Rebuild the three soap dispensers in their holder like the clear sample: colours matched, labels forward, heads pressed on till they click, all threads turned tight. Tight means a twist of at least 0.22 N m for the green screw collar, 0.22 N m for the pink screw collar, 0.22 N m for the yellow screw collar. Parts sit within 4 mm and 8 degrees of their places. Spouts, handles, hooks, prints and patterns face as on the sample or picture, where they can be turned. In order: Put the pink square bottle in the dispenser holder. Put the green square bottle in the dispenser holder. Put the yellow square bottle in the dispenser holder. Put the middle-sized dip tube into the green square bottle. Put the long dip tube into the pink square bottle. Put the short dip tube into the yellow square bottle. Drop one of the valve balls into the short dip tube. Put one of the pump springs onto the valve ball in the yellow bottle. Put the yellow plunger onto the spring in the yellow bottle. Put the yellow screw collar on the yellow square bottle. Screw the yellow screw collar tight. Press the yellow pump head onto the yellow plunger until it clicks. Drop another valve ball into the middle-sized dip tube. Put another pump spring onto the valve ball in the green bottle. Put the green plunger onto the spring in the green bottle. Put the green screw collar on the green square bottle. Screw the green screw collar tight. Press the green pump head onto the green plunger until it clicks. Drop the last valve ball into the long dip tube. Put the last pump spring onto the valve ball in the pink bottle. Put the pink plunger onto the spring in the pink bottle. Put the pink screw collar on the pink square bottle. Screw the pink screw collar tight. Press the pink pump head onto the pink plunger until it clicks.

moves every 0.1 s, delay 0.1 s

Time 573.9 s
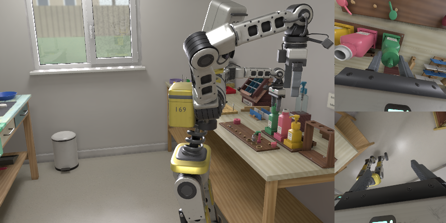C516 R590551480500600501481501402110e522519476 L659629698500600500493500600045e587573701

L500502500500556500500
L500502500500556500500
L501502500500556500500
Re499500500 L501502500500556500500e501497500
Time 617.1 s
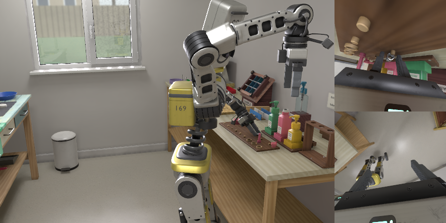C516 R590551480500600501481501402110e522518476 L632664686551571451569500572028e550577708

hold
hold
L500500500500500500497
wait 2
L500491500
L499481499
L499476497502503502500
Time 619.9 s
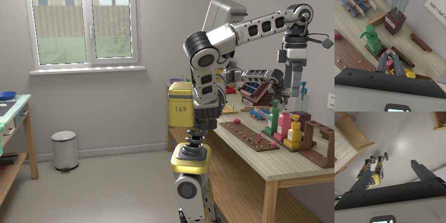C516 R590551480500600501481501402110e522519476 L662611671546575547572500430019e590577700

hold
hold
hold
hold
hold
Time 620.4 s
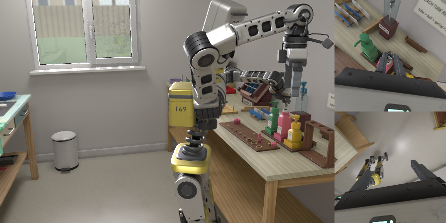C516 R590551480500600501481501402110e522519476 L665610672553571547566500425019e588577700

hold
L500506501
L500513501
L500515501
L500513500
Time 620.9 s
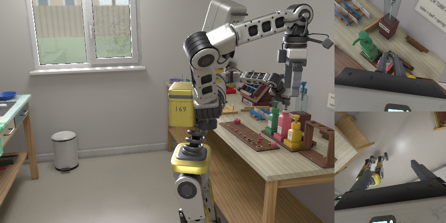C516 R590551480500600501481501402110e522519476 L665614672553571547566500425019e588578701

L500512500
L500511500
L500507500
Le500496501
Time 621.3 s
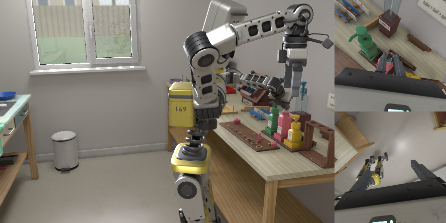C516 R590551480500600501481501402110e522519476 L665619672553571547567500425019e588579701

hold
hold
hold
L500500501500500500512
hold
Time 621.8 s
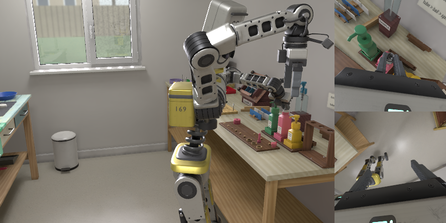C516 R590551480500600501481501402110e522519476 L665619672553571547566500425019e588578701

L500500500
hold
L500499500
L500492500
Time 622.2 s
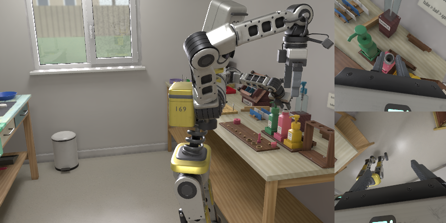C516 R590551480500600501481501402110e522519476 L665619672553571547566500425031e588578701

L499485500
L494486498499500502500
L488494496497500504500
L477508493492500509500
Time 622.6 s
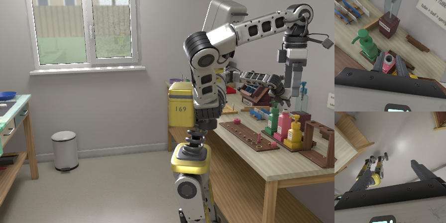C516 R590551480500600501481501402110e522519476 L664614672552572546566500425031e588577701

L467521490488500513500
L461530488486500516500
L460534488485500517500
L460536488484500518500
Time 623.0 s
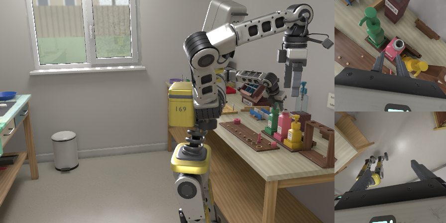C516 R590551480500600501481501402110e522519476 L651622668539586534566500425031e582576703

L461536488484500518500
L463536488485500517500
L466535489486500516500
L475529492488500513500
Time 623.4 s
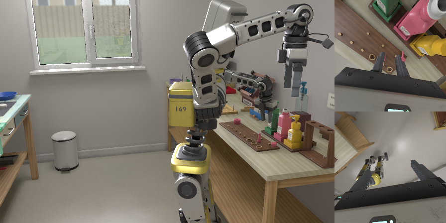C516 R590551480500600501481501402110e522519476 L634637663514598513566500425031e575575706

L485520495492500509500
L494510498496500505500
L498504499
hold
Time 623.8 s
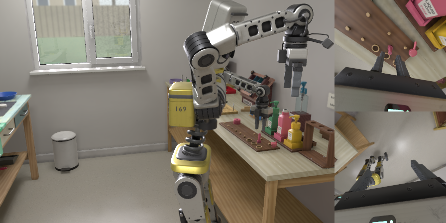C516 R590551481500600501481501402110e522519476 L626647660500600500566500425031e573575706

hold
hold
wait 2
L501505500
L500512500
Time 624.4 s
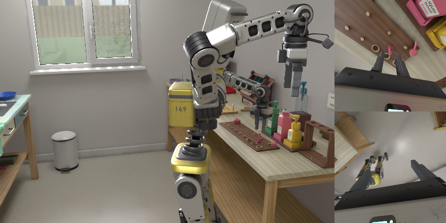C516 R590551480500600501481501402110e522519476 L626647660500600500566500425031e573575706

L500517500
L500518500
L500514500
L500509500
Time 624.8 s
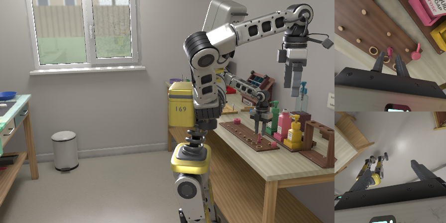C516 R590551480500600501481501402110e522519476 L626654660499600500566500425031e575576706

L500504500
hold
L500500500
hold
L500500500500500500478
hold
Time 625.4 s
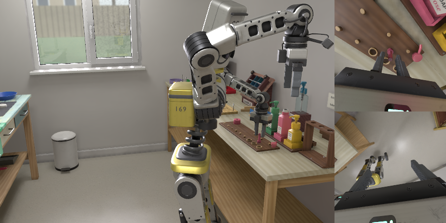C516 R590551480500600501481501402110e522519476 L626656660500600500566500425031e576577705

hold
L500500500500500500497
hold
L500500500500500500497
L500500500500500500497
L500500500500500500497
L500500500500500500497
L500499500500500500497
L500491500500500500497
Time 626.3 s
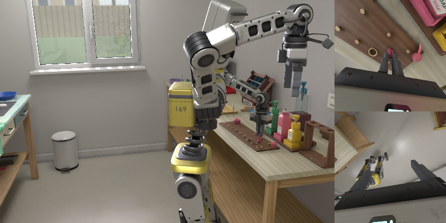C516 R590551480500600501481501402110e522519476 L626656660500600500566500425011e576577705

L502481500500500500497
L508470502500500500497
L514462505500500500497
L520458507500500500497
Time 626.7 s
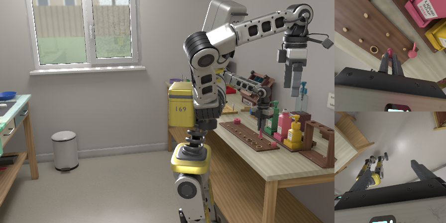C516 R590551480500600501481501402110e522519476 L629646661500600500566500425011e574575706

L524458507500500500497
L527460508500500500497
L528462509500500500497
L529463509500500500497
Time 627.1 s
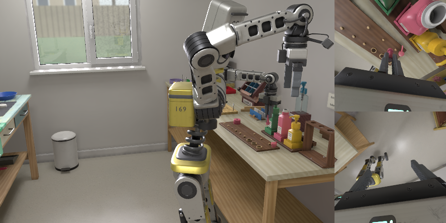C516 R590551480500600501481501402110e522519476 L639628664500600500566500425011e578575705

L531463509500500500497e525498491
L532464510501500500497e527496489
L533466510501500500497e528496487
L532472510500500500497e529496484
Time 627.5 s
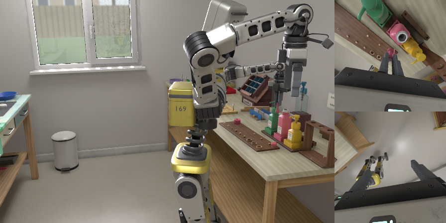C516 R590551480500600501481501402110e522519476 L653612669500600500566500425011e588575700

L530479509500500500497e525496484
L522493507501500499497e516497488
L513504504501500499497e507499495
L505506502500500500497
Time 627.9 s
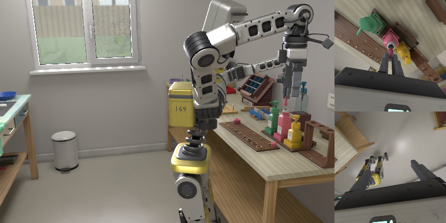C516 R590551480500600501481501402110e522519476 L664605672500600500566500425011e599573694

L501503501500500500497
L500501500500500499497
L500500500500500499497
L500500500500500500497
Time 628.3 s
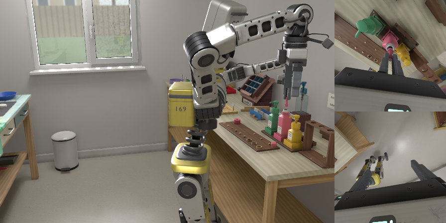C516 R590551480500600501481501402110e522519476 L664607672500600500566500425011e599573694

L500500500500500500497
L500500500500500500497
L500500500500500500497
L500500500500500500497
L500500500500500500497
L500501500500500500497
L499507499500500500497
L499513499500500500497
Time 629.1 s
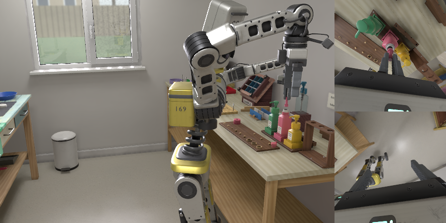C516 R590551480500600501481501402110e522519476 L664607672500600500566500425011e599573694

L499516500500500500497
L500516500500499500497
L500515500500499500497
L500516500
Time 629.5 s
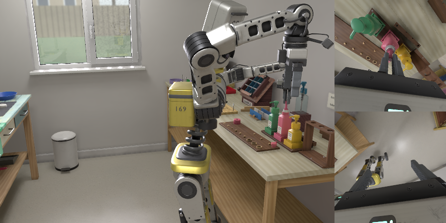C516 R590551480500600501481501402110e522519476 L664613672500600500567500425011e598575695

L500517500500501501497
L500515500500501501497
L500505500
L500501501
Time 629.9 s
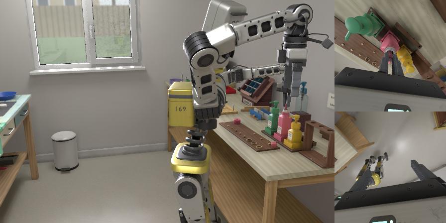C516 R590551480500600501481501402110e522519476 L664617672501600500566500425011e597576695

L500500501
L499500500500500500497
hold
L500500500
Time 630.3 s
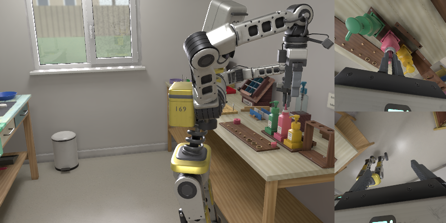C516 R590551480500600501481501402110e522519476 L664617672500600500566500425011e597576695

L501500500500500500540
L500500500500500500540
L500500500500500500533
hold
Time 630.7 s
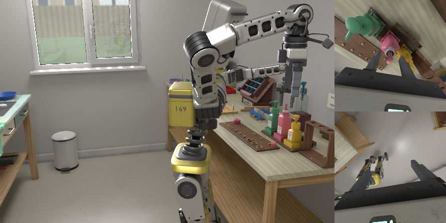C516 R590551480500600501481501402110e522519476 L664617672500600500566500425062e597576695

L500498500
L500489500500499500500
L499479501500497500500
L494473508500490500500
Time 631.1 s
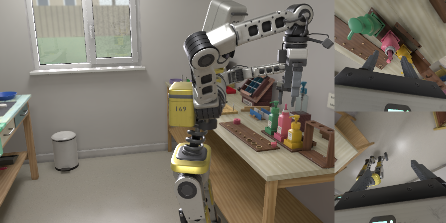C516 R590551481500600501481501402110e522519476 L664614672500600500567500426062e597576695

L489472517500483500500
L480482529500478500500
L473496539500474501500
L470508543500473501500
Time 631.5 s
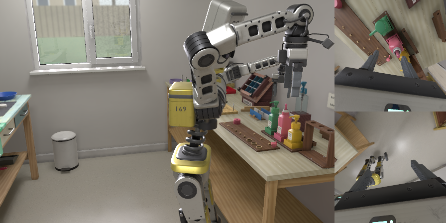C516 R590551480500600501481501402110e522519476 L658605681500600500584500446062e593573698

L470515543500472500500
L471520542500472500500
L472523541500472500500
L472525540500473500500
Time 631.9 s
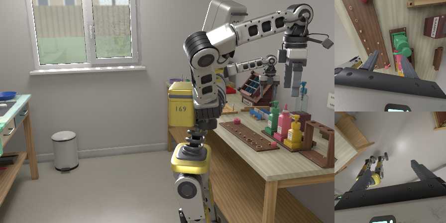C516 R590551480500600501481501402110e522519476 L645612700500600500599500486062e577573705

L473526539500473500500
L473527538500472500500e473498505
L474528538500472500500
L474529538500472500500
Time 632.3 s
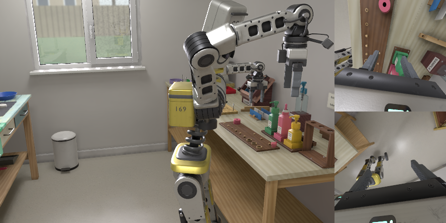C516 R590551480500600501481501402110e522519476 L633623717500600500596500528062e563571708

L474531537501472501500
L475532536501473500500
L476534535500473500500
L477536534500473500500
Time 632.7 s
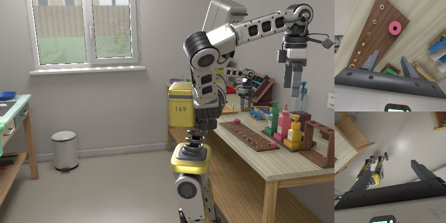C516 R590551480500600501481501402110e522519476 L622637733500600500577500564062e556570708

L479536530500474500500
L485530521500479500500
L492523513501485500500
L497513506501493500500
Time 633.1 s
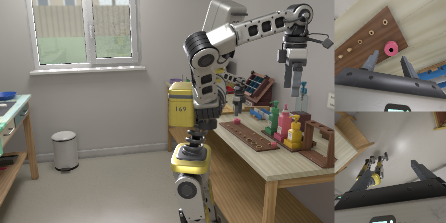C516 R590551481500600501481501402110e522519476 L614651744500600499550501587062e557570708

hold
L500500500500500500500
hold
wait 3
L500506498
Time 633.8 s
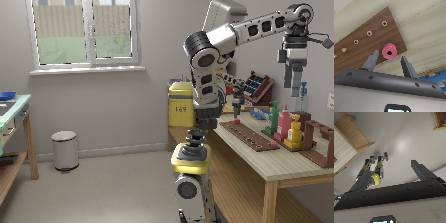C516 R590551480500600501481501402110e522519476 L614653745500600500546500589062e558571708

L500513498
L500518498
L499519500
L500515500
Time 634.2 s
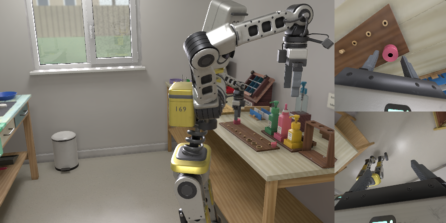C516 R590551480500600501481501402110e522519476 L614658744500600500546500589062e560572708

L500509500
L500504500
hold
hold
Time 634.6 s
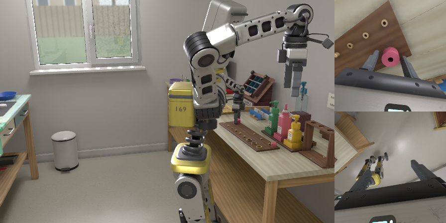C516 R590551480500600501481501402110e522519476 L614663744500600500546500589062e562573708

L500500500500500500479
hold
hold
hold
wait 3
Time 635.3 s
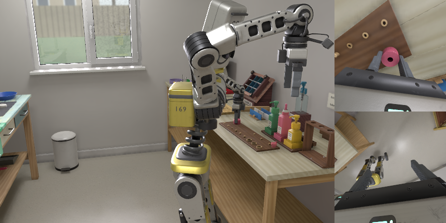C516 R590551480500600501481501402110e522519476 L614663744500600500546500589044e563573708

hold
L500500500500500500496
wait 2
L500490500500498500500
L500478499500493500500e485497501
L503465496500481500500e482496500
L506457491500470500500
